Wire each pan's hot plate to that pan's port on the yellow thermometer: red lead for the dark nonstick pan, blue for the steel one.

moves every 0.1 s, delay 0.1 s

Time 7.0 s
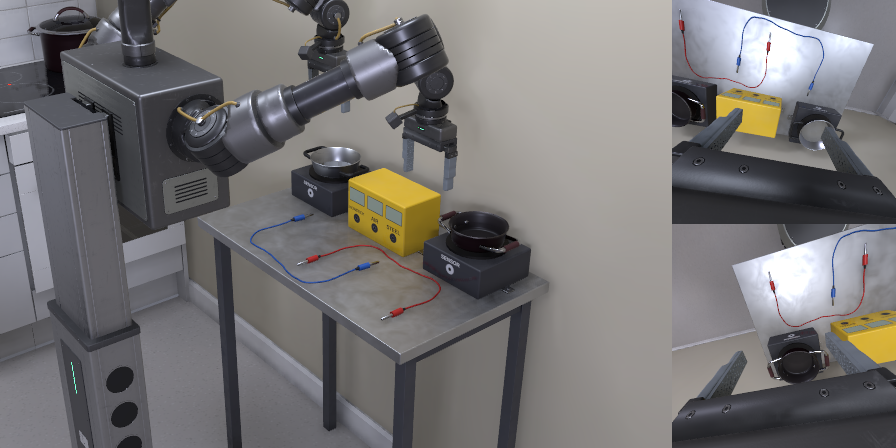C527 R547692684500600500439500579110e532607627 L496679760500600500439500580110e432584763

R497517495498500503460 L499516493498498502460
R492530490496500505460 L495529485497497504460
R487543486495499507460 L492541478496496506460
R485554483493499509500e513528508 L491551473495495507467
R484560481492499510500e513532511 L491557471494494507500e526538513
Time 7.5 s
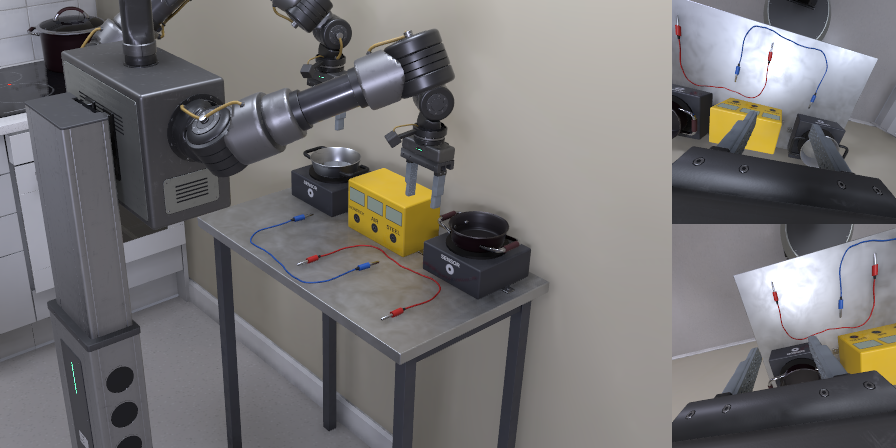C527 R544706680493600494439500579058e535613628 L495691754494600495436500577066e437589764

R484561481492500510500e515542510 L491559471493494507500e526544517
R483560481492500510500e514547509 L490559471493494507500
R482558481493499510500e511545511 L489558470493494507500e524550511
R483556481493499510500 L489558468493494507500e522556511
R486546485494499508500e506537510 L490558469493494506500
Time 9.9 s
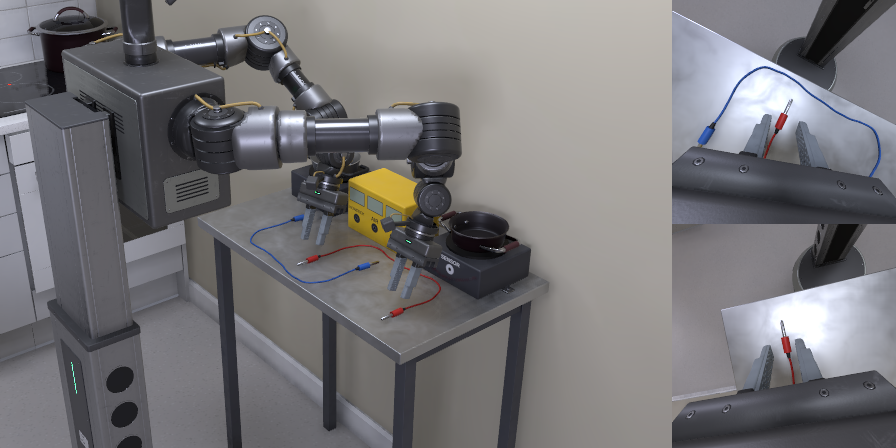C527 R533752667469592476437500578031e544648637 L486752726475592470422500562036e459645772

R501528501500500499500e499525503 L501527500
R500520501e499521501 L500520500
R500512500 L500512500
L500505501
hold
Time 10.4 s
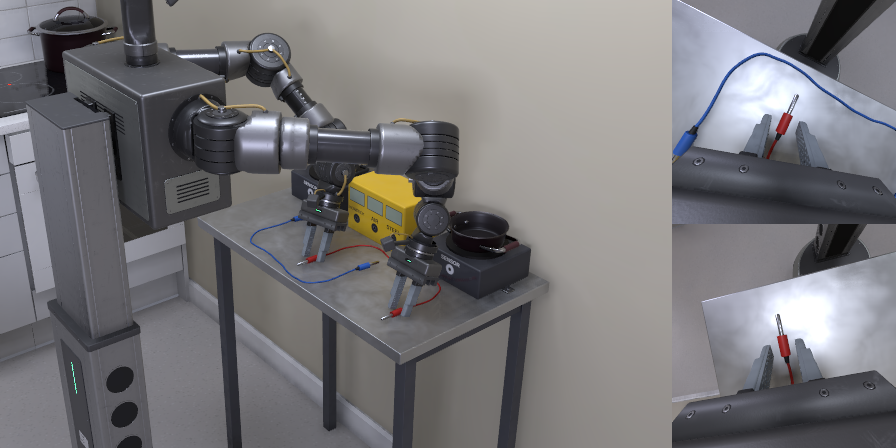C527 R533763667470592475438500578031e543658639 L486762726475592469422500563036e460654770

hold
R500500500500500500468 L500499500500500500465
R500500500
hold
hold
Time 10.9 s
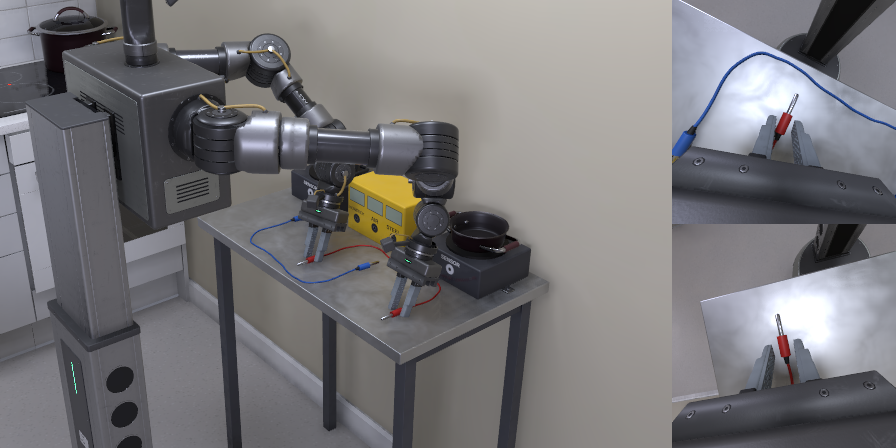C527 R533763667470592476438500578021e543658639 L486763726475592469422500563016e460655770

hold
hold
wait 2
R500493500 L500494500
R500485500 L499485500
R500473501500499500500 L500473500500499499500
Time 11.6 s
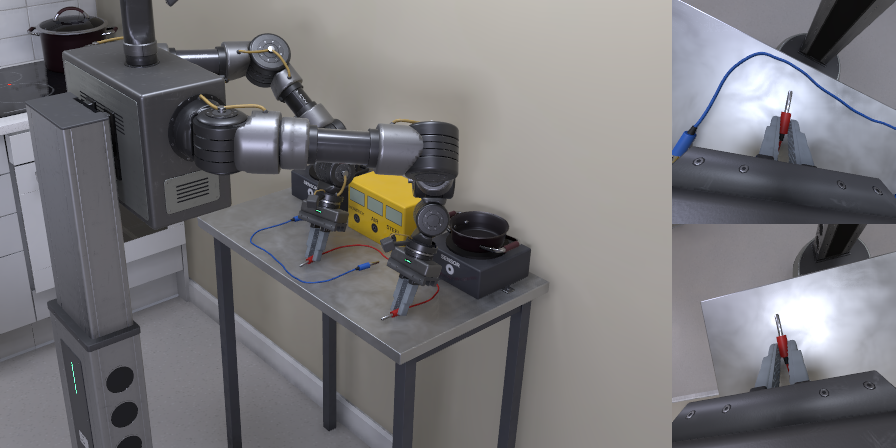C527 R533762667470592475437500578012e543658639 L486762726475592469422500563013e460654770

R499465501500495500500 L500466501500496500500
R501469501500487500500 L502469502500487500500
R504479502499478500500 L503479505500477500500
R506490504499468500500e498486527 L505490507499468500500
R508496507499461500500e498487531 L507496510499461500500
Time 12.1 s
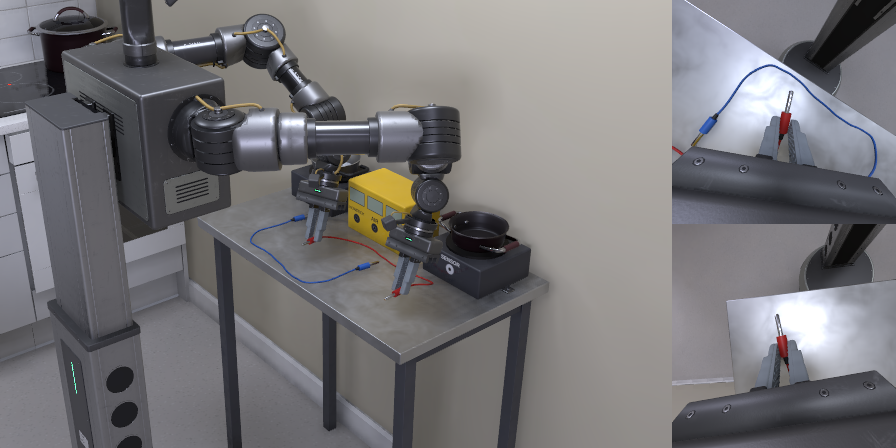C527 R534749667474592471426500567012e544649639 L487749726481592466413500550013e456645778

R509499507500457500500e496488531 L508500511499457500500
R509499506500457500500 L508500510500456500500
R509500506500457500500 L508500510500457500500
R509500507500456499500 L508499510500457500500
R510500508500456499500 L508499512500456500500
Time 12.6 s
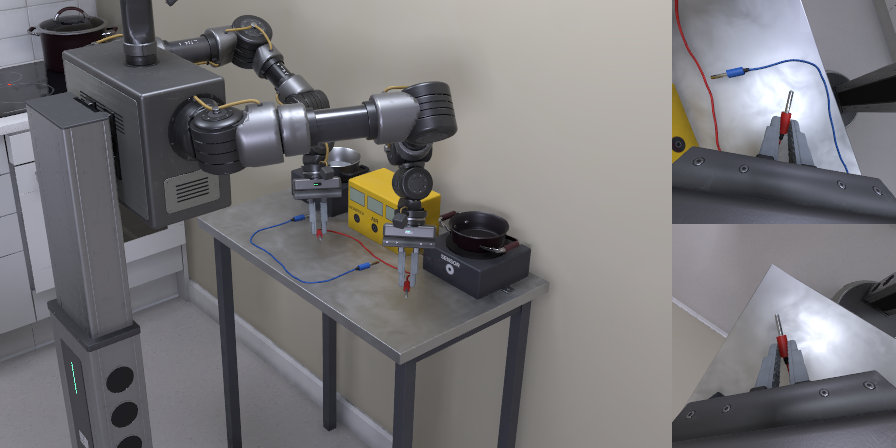C527 R538748670498592461400500504012e542644653 L490748731507592461402500482013e447651795

R509500509500456500500 L507500513500456500500e491507511
R509500510500457500500 L507500514500457499500e494507507
R508500509500457500500e498492503 L507500513500457499500e498505502
R508500510500457500500e501496495 L506500513500456500500e504506496
R508499511500457500500e504502484 L506499514500456500500e508503490
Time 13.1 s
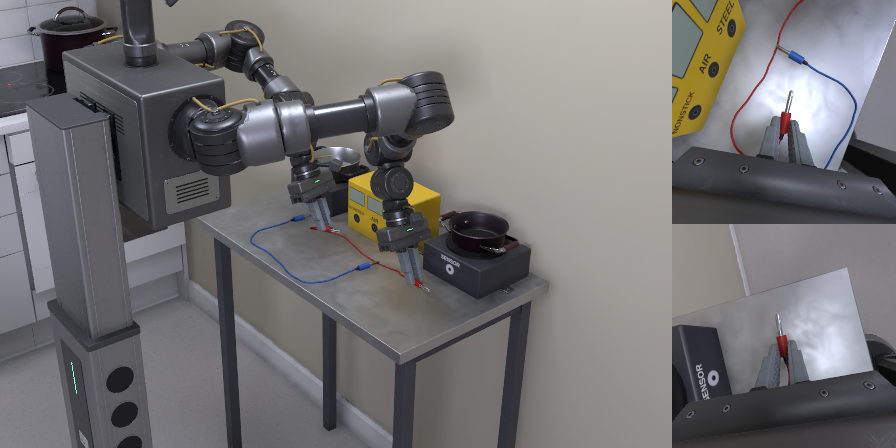C527 R543748675526592470424500435012e541641657 L494748738532592476439501420013e442655800

R507500511500457500500e506509474 L505500514500456500500e512502485
R507500511500456500500e507512465 L505500515500456500500e516499480
R506500511500456500500e506516455 L505500515500456500500
R506500511500456500500e505521448 L505502516500457500500
R506501512500456500500e503522445 L507509517500459500500
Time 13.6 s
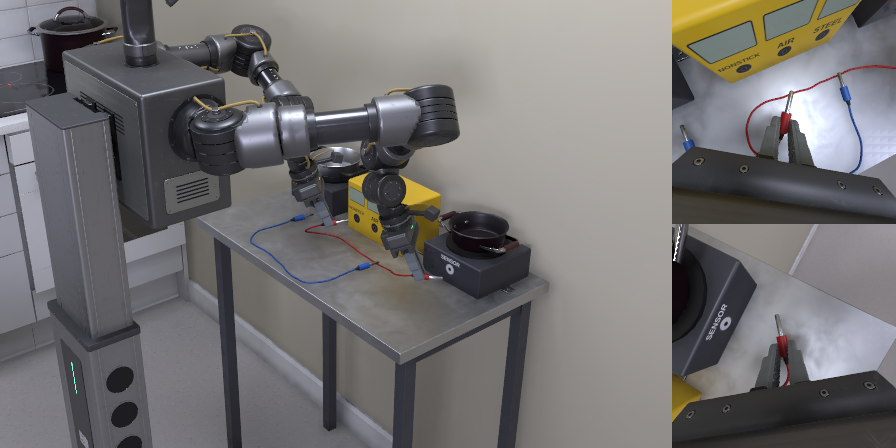C527 R546748681539592495488500401012e543645644 L497748745540592503509500400013e448656793

R507504513500458500500e499518450 L510515519500463500500
R510512516501461500500e496516459 L511516518501471500500
R513517517501467500500 L510511515501481500500
R513515515501477500500 L507507509500491500500
R509508511501487500500 L504502505
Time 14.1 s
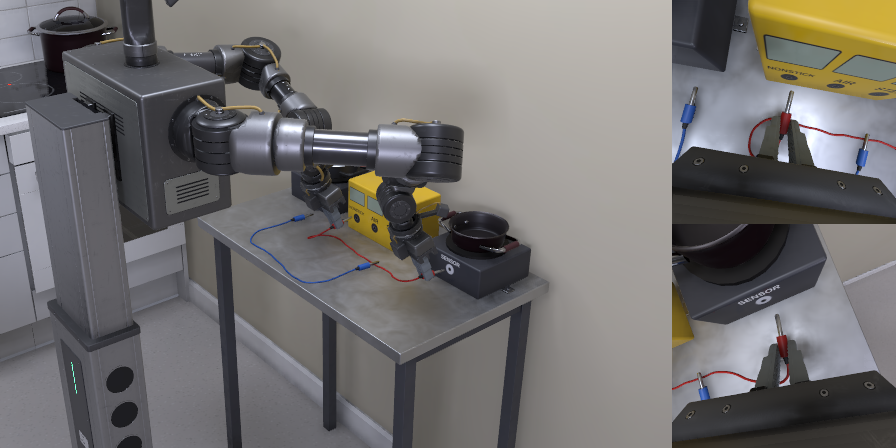C527 R550752687533592520552499415012e543653624 L501754753532592524560500420013e453661783

R505502507
hold
hold
R500501500
L501500500
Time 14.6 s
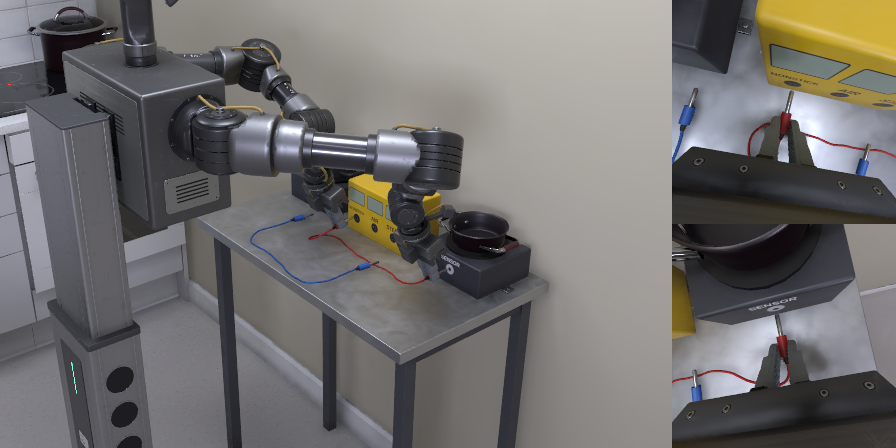C527 R553754690531592525562500421012e543655622 L502754755532592525562500421013e453661783

hold
hold
hold
R501499501 L499503501
R504500503 L500506502500499500500
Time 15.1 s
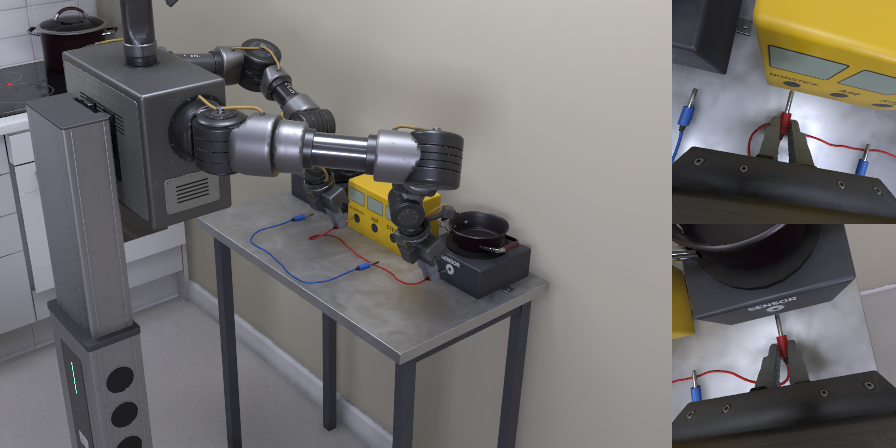C527 R553754690531592524562500421012e543655622 L502754755532592525562500421013e453661783

R507500506 L503505505
R508500507 L506503506
R507499506 L507500507
L507499506
L505499504
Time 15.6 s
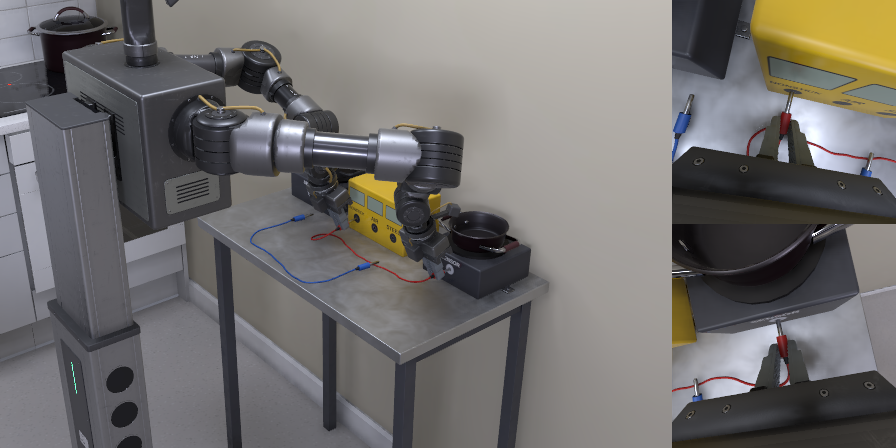C527 R556754693531592524562500421012e543655624 L505756757531592525562500422013e453663783

R500500500
hold
hold
R503500503 L503498503
R507500506 L506497505
R512500509 L511495509
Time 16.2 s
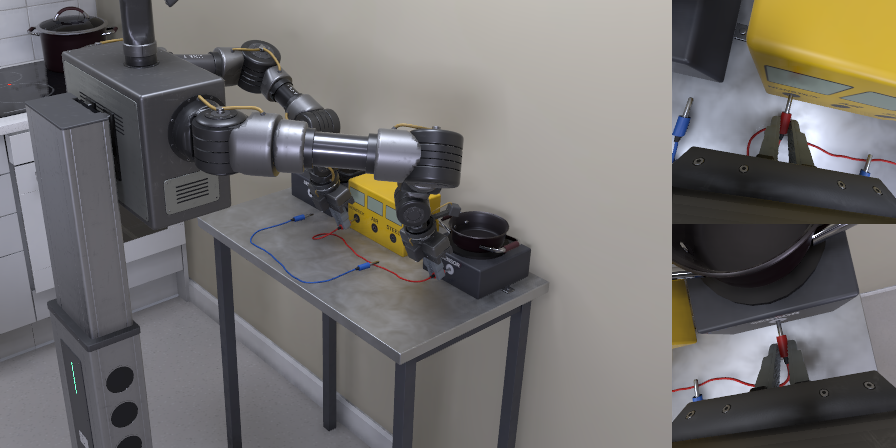C527 R557754693531592524562500421012e543655625 L505756757531592524562500422013e453662784

R516500513 L516495513
R519500514 L522495517
R520500515 L525498520
R517500513501500498500 L517502514
R513499510 L512501510
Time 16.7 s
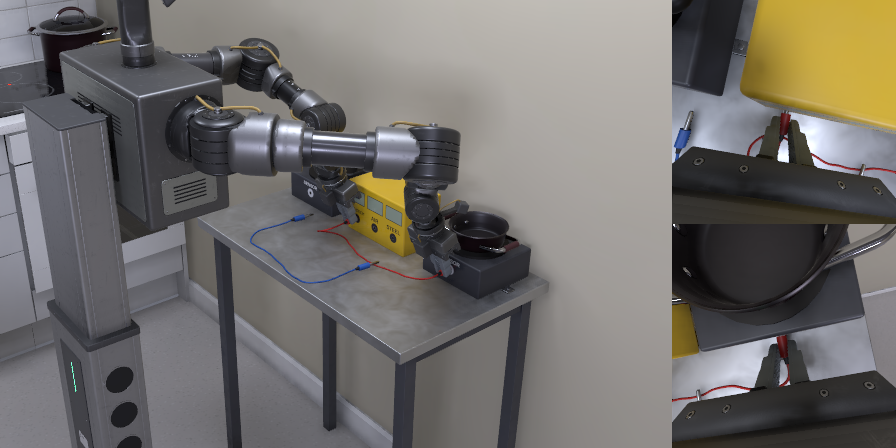C527 R561755696529593523562500422012e543656629 L510754761530592524562500422013e453661783

R512499509
R509499508 L511501509
R505499504 L506502506
R501499501e500497493 L502502502
R499499500e500497494 L500502501
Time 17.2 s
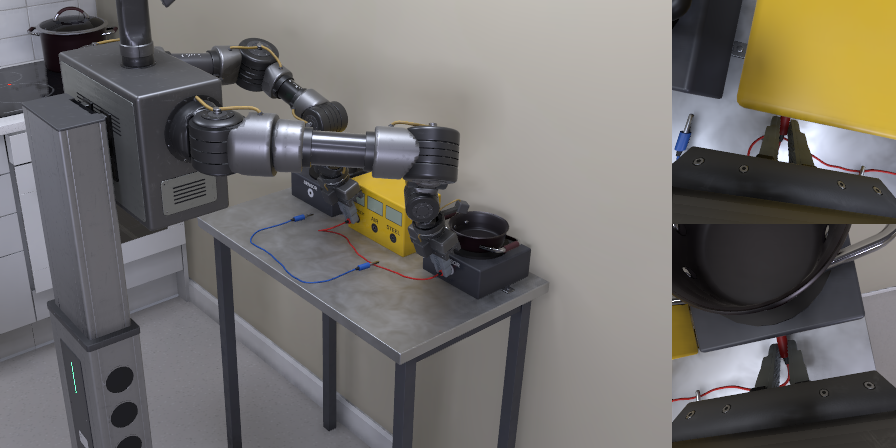C527 R561755696529593523562500422012e543656629 L510754761530593523562500421013e453661784

Re500498497 L498501500
R499499500 L498501500
L498501500
hold
R500499500 L498501500
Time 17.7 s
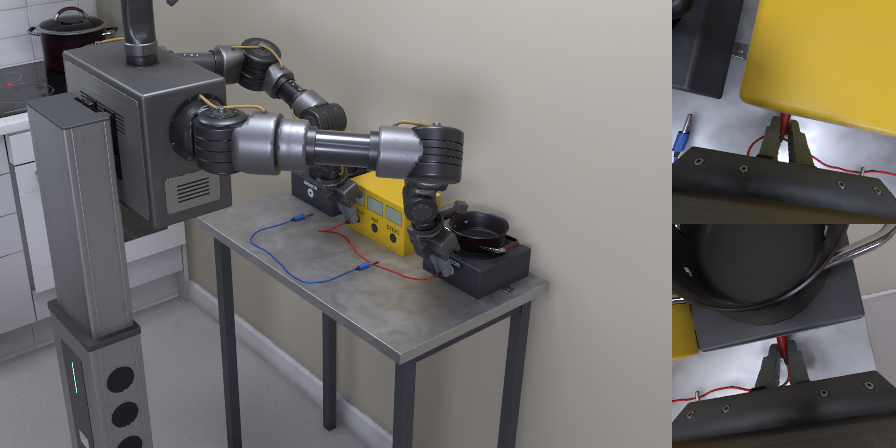C527 R561755696531592524562500422012e544655628 L510754761531592525562500422013e453661784

hold
L498501499
hold
R499499500500500500520 L498501499500500500519
L498501500
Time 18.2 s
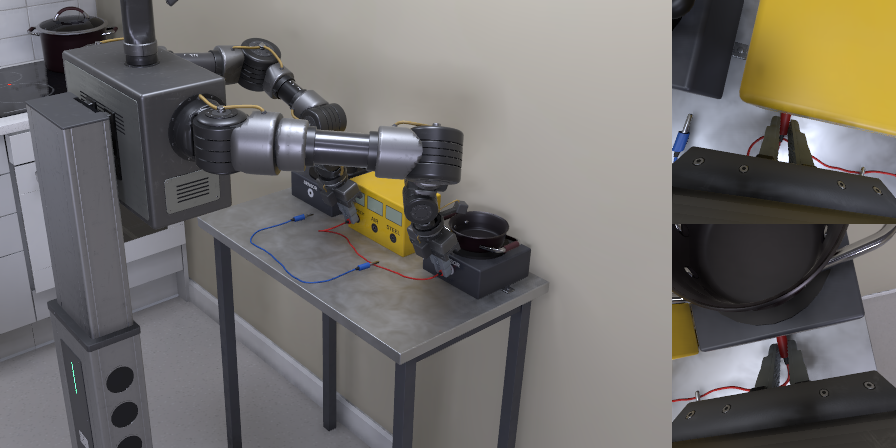C527 R561755696531592524562500422012e543655628 L510754761531592525562500422013e453661784

R499499500 L499501500
hold
R499498500 L499499500
R498493499 L497493499
R494485499 L494485499
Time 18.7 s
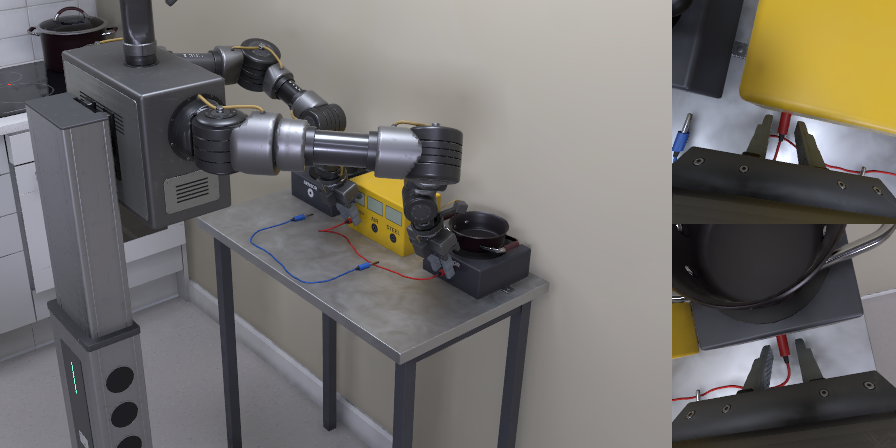C527 R560754696531592524562500422032e543655628 L510754761532592525562500422032e453661784

R484476501500501500500 L485475502500501500500
R472471506500502500522 L473472507500502500522
R459480515500503500500 L461481517500503500500
R450492524499503500500e502494545 L453495527500504501500
R445503529499503500500e500498561 L448505535500505501500
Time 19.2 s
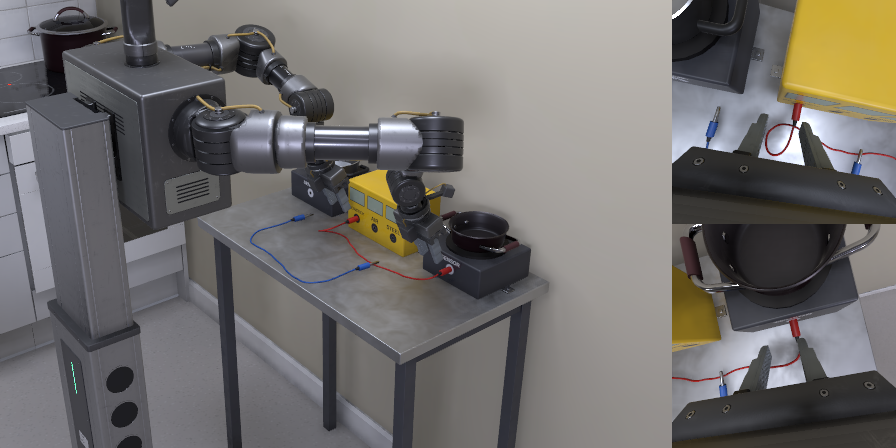C527 R551744698531592524560501420044e544649630 L501744763532591524560500420051e448654792

R443506532499504500500e494501572 L448508536499505501500
R444507530500504500500e490503574 L454508530499505501500
R446506528500504500500 L464506523500504501500
R458505521500503500500 L478503513
R470505514500503501500 L489502506
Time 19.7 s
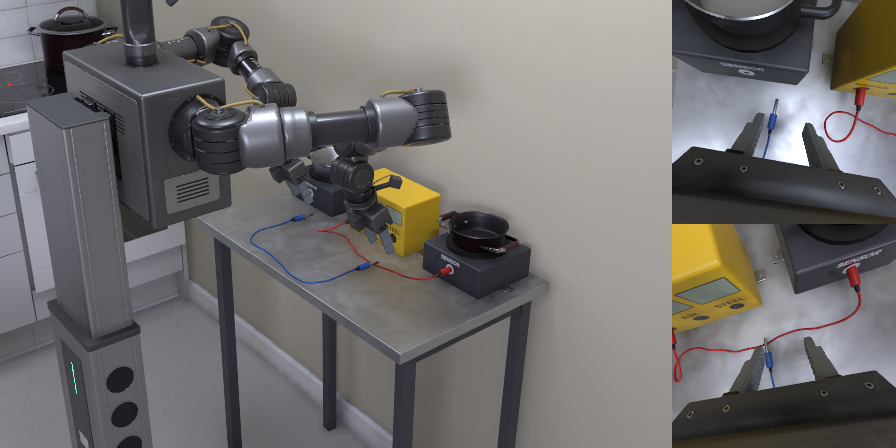C527 R524746712533592522556500417054e540650663 L478747778533592521554500416054e431655812

R485502508
R495501503 L501500499500500500500
hold
hold
hold
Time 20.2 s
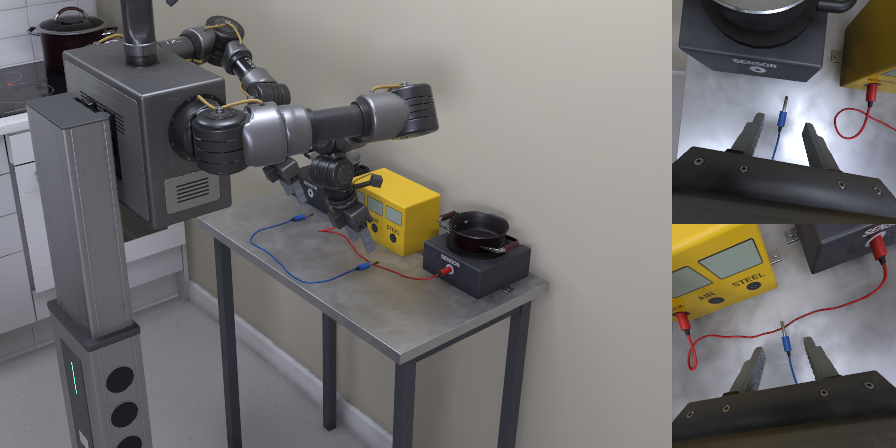C527 R516748716533592521553500415054e536651673 L475748780533592521553500415054e428655814

R500504500500500500478 L500504500500500500478
R500510500 L500509500
R500519499 L500519500e500513499
R500526500500499499500 L501526500e500518499
R500530500 L501530500e499523498
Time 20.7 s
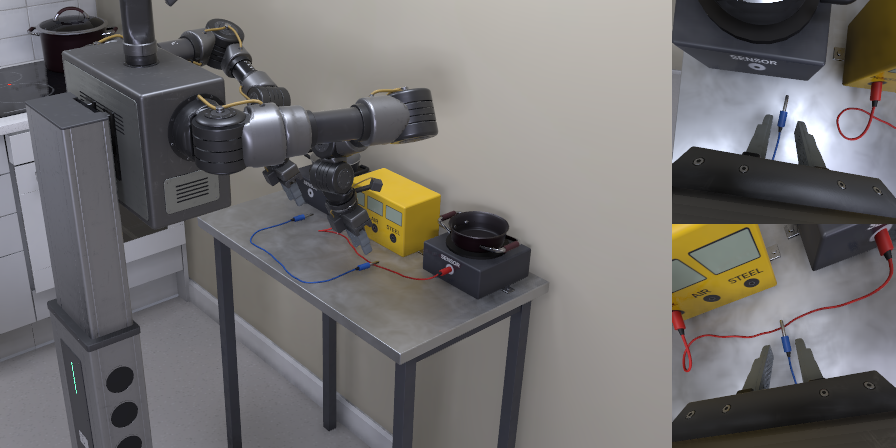C527 R516751716533592521553500415032e536654673 L475751780533592521553500415032e428658814

R500528500 L500528500e498522498
R500520500 L500520500
R499512499 L500511500
L500505499
hold
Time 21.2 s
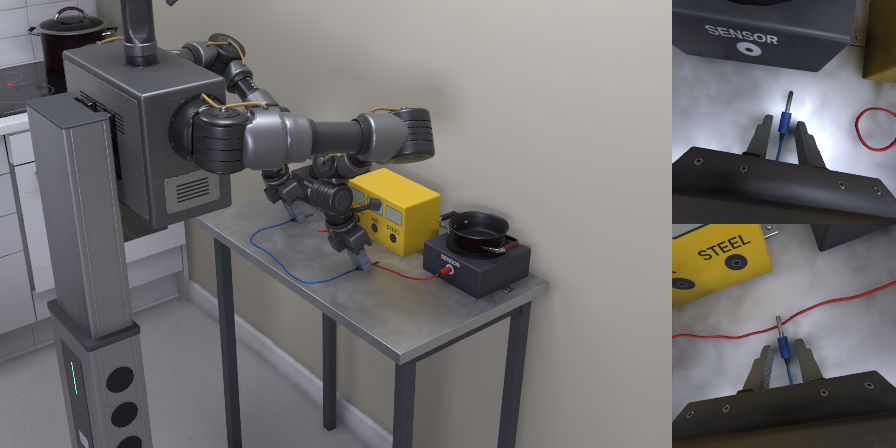C527 R516763716533592521554499416032e535664673 L476762780533592521553500415032e428666813

R500500500
R500500500500500500468 L500500500500500500468
hold
hold
hold
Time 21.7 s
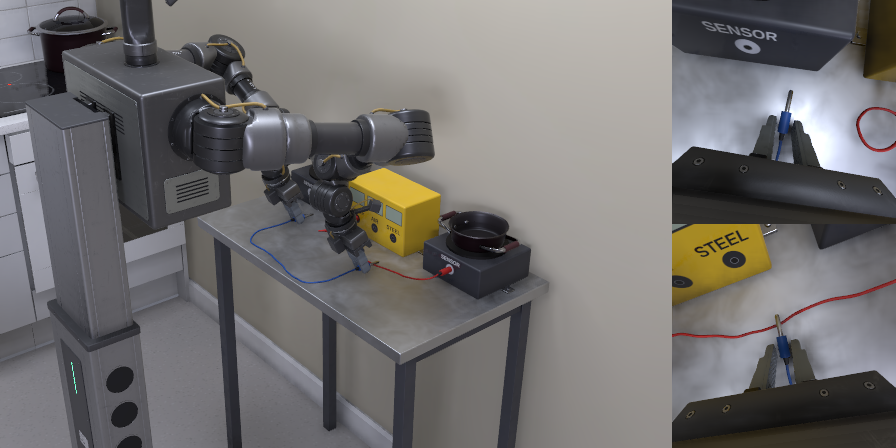C527 R516763716534592521554500416014e535664673 L476763780533592521553500415015e428667813

hold
hold
R500489501 L499489501
R501479502 L499479502
R504477507500498500500 L497476507500498500500
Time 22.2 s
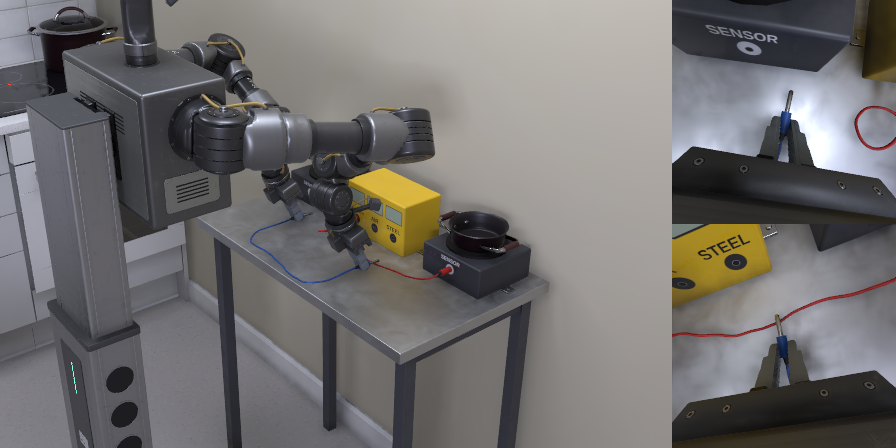C527 R516761716534592521554500416012e535664673 L475760780533592521553500415012e428666813

R507483512500497500500 L494483513500496501500
R511491518500495500500 L492491520500494500500
R514496523500494501500 L491497525500494500500
R514500522500495501500 L493500524500494500500
R511500518501496500500 L497500519500496500500
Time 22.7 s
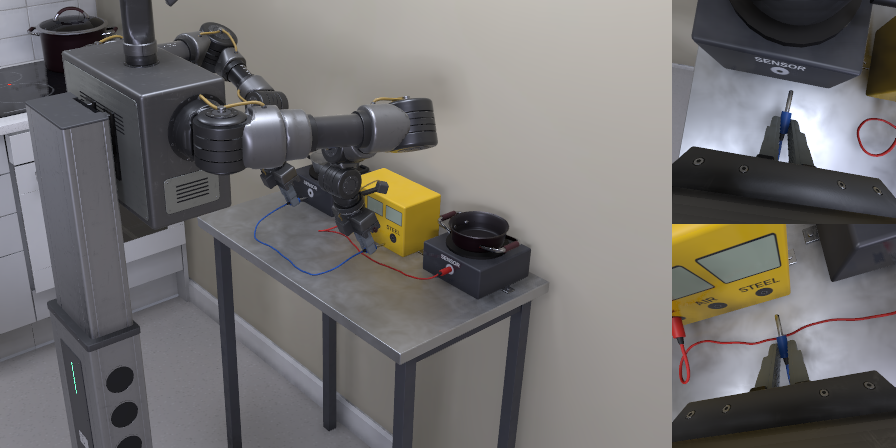C527 R520755724531592523560500420012e536658672 L472755788531592523559500420012e423660817

R508500511e500497501 L501500511500498500500
R505499505e499498501 L502499505
Re500497501
L501500501
R500500500
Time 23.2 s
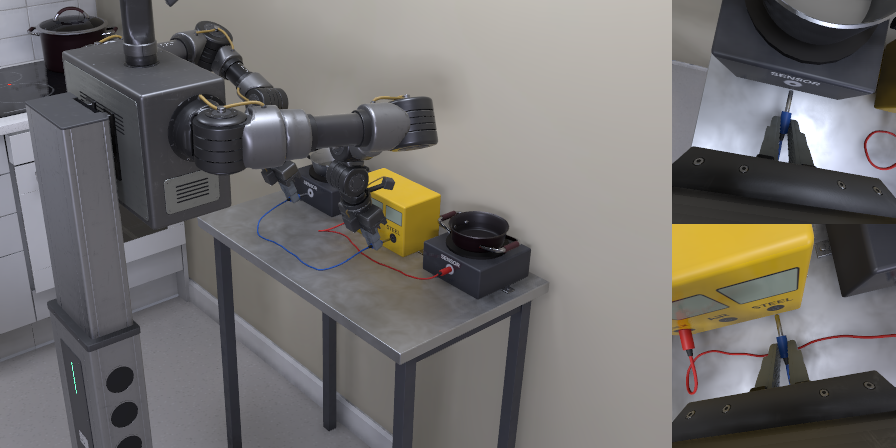C527 R523755728531592525562500421012e536657672 L472754792531592524562500421012e420660819

hold
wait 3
L500500498
hold
hold
hold
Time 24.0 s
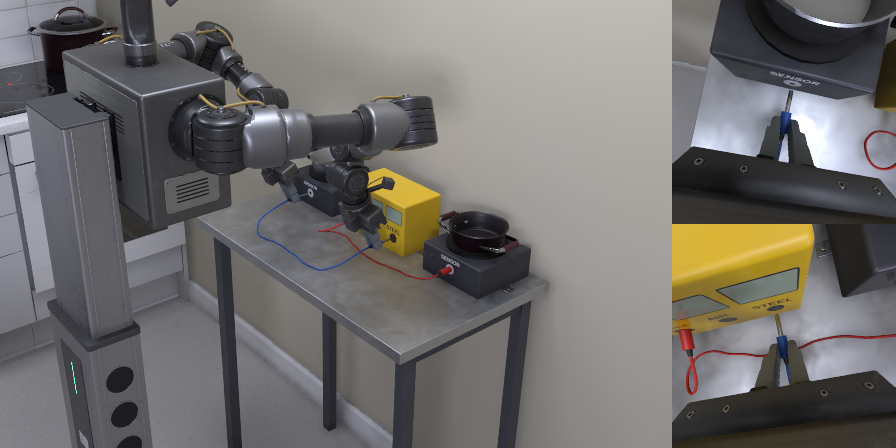C527 R523755728531592525562500421012e536657672 L472755792531592524562500421012e420660819

R502500501 L501499502500499500500
R505500502 L504499504
R508499505 L507499506
R510499507 L510500507
R512500510 L512500510e502497498
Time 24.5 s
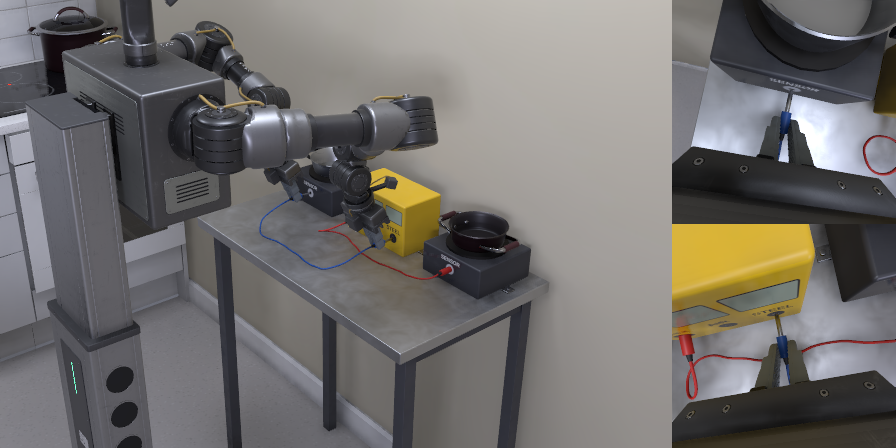C527 R525755730531592525562500421012e536657672 L474755794530592524562500422012e420660819

R515500512 L514500511
R517500513500500500500 L516500513
R518500514 L518500514
R519500515 L519500515
R517500513 L518500514
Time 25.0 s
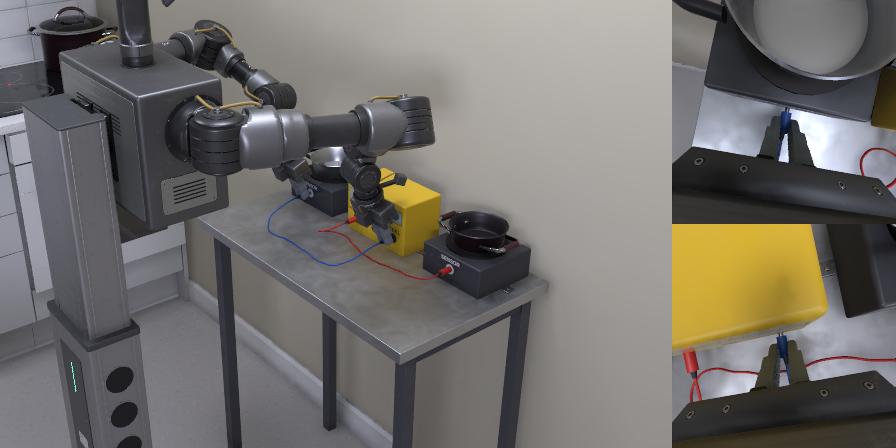C527 R530755734529593524562500422012e536657672 L479754798529593523562500421013e421659818

R513500510 L515500511
L513500510
R509500507 L510500508
R505500504 L506500505
R502500502 L503500502
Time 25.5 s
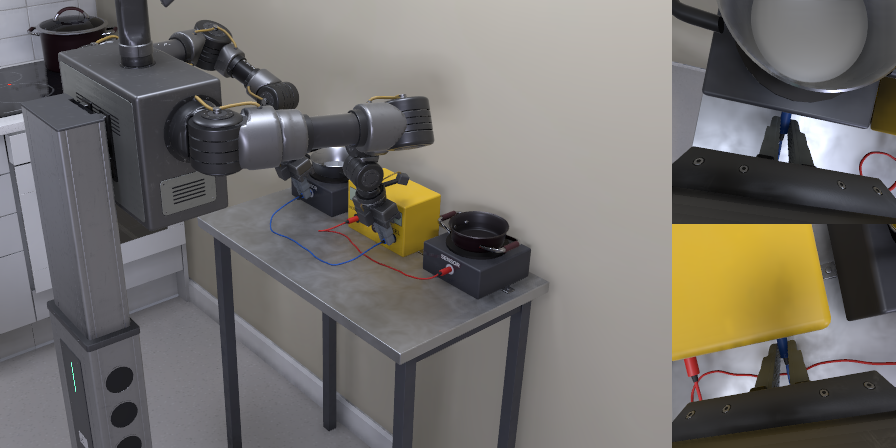C527 R531755734529593523562500422012e536657673 L480755798528593523562500421012e421659818

R500500500 L500500500
R499500500 L499500500
R500500500 L500500500
hold
hold
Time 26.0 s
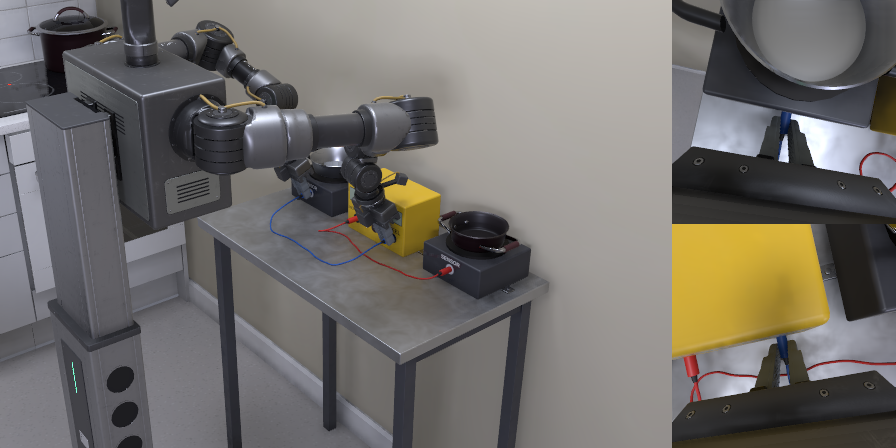C527 R531755734530592524562500422012e536657672 L480755798531592524562500422012e421659819

R500500500500500500520 L499500500500499500520
R500500501 L499500501
hold
L500500500500500500500
hold
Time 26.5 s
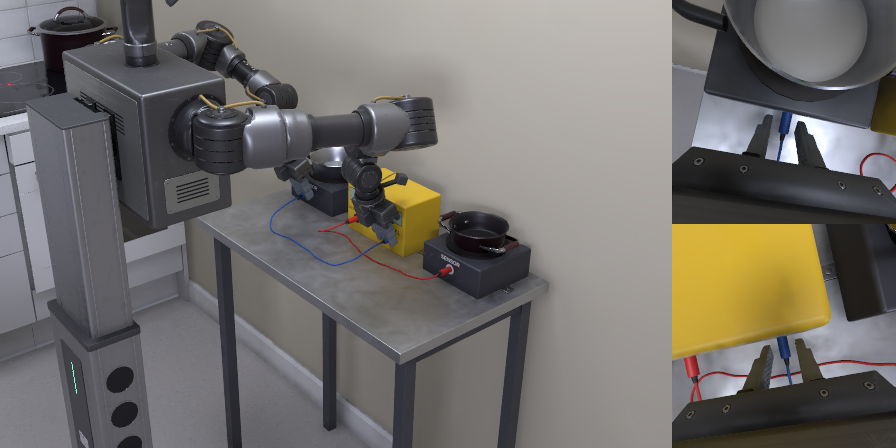C527 R531755734531592524562500422032e536657672 L480755799530592524562500422032e420660819

hold
hold
hold
R499496499 L498496500
R497489498 L497488498
R493475495500500500540 L493475495500500500540
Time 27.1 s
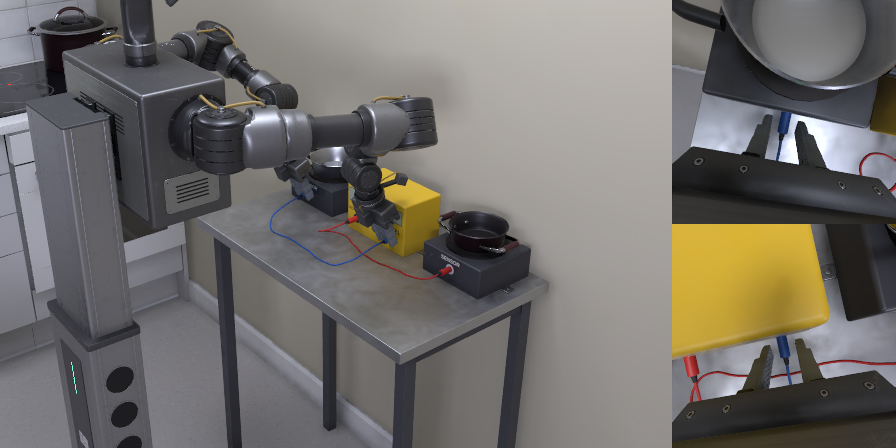C527 R531755734531592524562500422032e536657672 L480754798530592524562500422032e421659819

R489461490500500500540 L489461490500500500540e500469502
R484452487500500500540e501463496 L484453487500500500540
R481452485500500500540e498460499 L481452485500500500540
R482460486500500500540 L482460486500500500540e500458496
R486472490499500500535 L487472490500500500538e502464494
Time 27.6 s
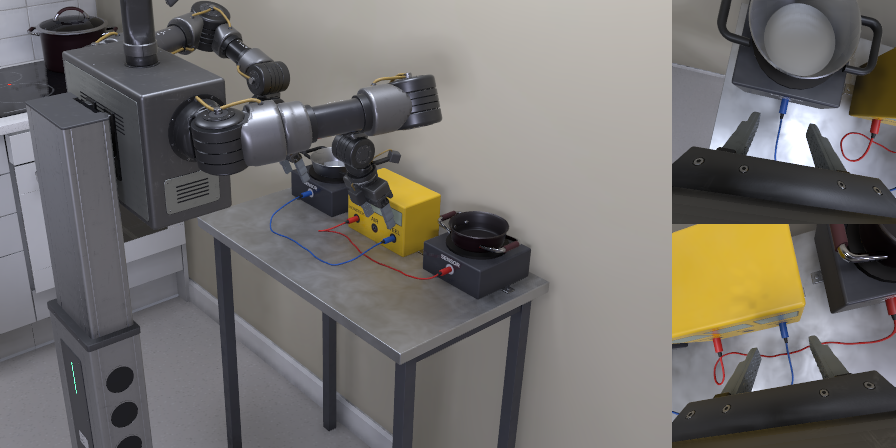C527 R525737729531592525562501422075e537643670 L474737794531592524562500422072e419646820

R492485494499500500500 L492485494e502477495
R498494498 L497494498e502493497
R500499499 L500499500500500501500
hold
hold
